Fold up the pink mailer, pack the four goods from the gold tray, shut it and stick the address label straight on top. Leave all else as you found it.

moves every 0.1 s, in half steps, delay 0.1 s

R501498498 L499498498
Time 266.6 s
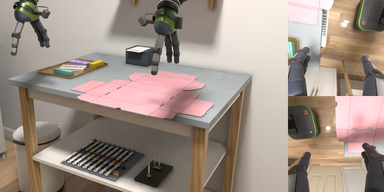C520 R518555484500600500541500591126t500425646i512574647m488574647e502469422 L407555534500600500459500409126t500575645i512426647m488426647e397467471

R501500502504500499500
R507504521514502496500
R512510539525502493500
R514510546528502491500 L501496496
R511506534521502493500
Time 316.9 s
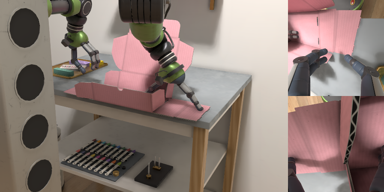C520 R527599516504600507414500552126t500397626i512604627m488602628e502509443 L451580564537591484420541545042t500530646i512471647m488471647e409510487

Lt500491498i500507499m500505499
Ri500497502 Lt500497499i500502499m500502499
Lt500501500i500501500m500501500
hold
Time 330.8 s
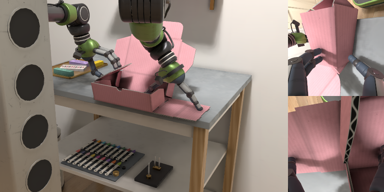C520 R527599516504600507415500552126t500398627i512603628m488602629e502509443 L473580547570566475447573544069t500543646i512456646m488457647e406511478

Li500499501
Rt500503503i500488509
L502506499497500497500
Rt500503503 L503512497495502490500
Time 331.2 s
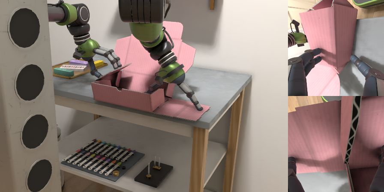C520 R527599516504600507415500552126t500398627i512604628m488603628e502509443 L473580547570567475447572544074t500546646i512455647m488455647e406511478

L504516495490502483500
L504520493489504480500
Ri500488509 L502520492489504480500i500501500
L502520492489504480500i500502500
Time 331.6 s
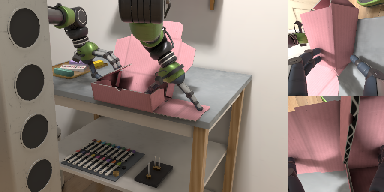C520 R527599516503600507415499552126t500396626i512603628m488602629e502509443 L473581547575560471453578541075t500546646i512453647m488455647e406511480

R502512492t500505504 L504516495492504483500i500504500
R502498492 L504510495
R502470492 Li500506500
R502436492 Li500507500
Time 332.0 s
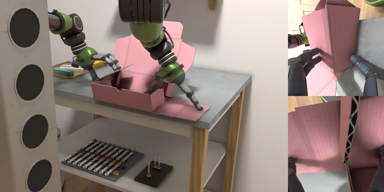C520 R527599516504600507415499552126t500397627i512602628m488602629e502509443 L474584546580550467462585538076t500546646i512451646m488455647e407511482

R502426494i500490507m500502499 Li500509500
R499442496t500498498i500502498m500501499
Rt500496497i500509494 Li500510501
R499490498i500510493m500499501 Li500510501
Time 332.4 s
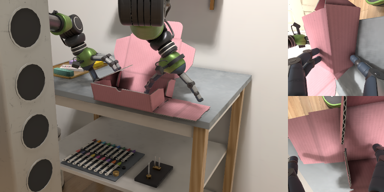C520 R527590515505600506415501552126t500401630i512592636m488604628e502510439 L474584546580550466463585538075t500546646i512451646m488455647e407511482

Li500510500
Li500510500
Li500511500
Ri500501499
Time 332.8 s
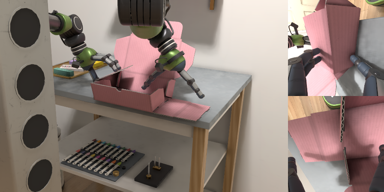C520 R527589515505600505415502552126t500397627i512602630m488603628e502510439 L474584546580550466463585538075t500546646i512453647m488455647e407511482

R502498494501506504500
R508488479508526521500 Li500511499
R517482463514550539500 Li500511499
R520484458517568551500 Li500511499
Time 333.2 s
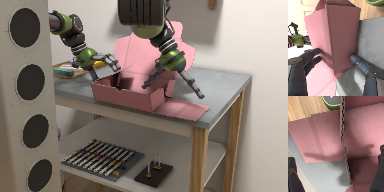C520 R527588515503600506416499555126t500397627i512602629m488603628e502510438 L474584546580550466463585538074t500546646i512454647m488455647e407511482

R521492464515580554500
R516500473512586551500
R512504481508590544500
R506506481503592538500
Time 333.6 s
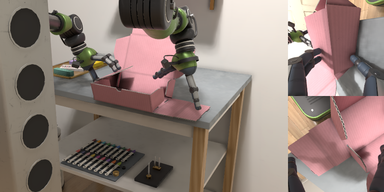C520 R530587509480596518449474582126t500397627i512602629m488603628e504511433 L474584546580550466463585538073t500546646i512455646m488455647e407511482

R499512481497592539500
R493528490491588545500
R489544501488582555500
R483550514487568567500 Li500509500
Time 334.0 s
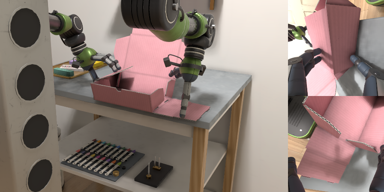C520 R530589507472591531501468595126t500397627i512602629m488603628e507511433 L474584546580550466463585538073t500546646i512456646m488455647e407511482

R479540523492556577500
R477498529503544582500
R475462528511538576500
R469458527509524555500
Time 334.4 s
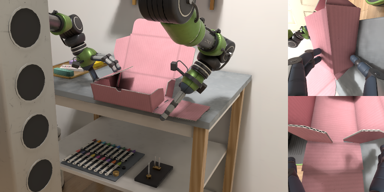C520 R527595510450577540543482588126t500397627i512602629m488603628e517507443 L474584546580550466463585538073t500546646i512455646m488455647e407511482

R462478524503510534500
R458498523497500516500
R461510520495496509500 Li500508500
R473508513
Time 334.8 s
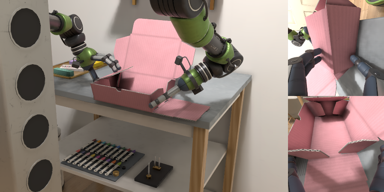C520 R521590515437562548555492583126t500397627i512602629m488603628e521505447 L474584546580550466463585538073t500546646i512456646m488455647e407511482

Li500507500
hold
R498500501500500500500t500502502
Rt500503502 Li500505501
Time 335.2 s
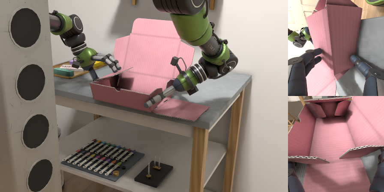C520 R518591516435561545554495584126t500395625i512603628m488603628e522504450 L474584546580550466463585538073t500546646i512457647m488455647e407511482

hold
Li500504501
Li500503500
Ri500499500
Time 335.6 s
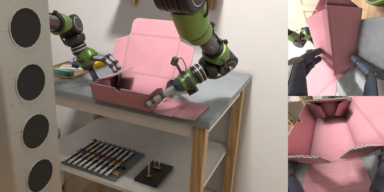C520 R518591516435561545553495584126t500398628i512603628m488603628e523503451 L474584546580550466463585538073t500546646i512458647m488455647e407511482

Li500502500
Rt500501500m500490506
Rm500486509 Li500501500
Rt500499500m500488507
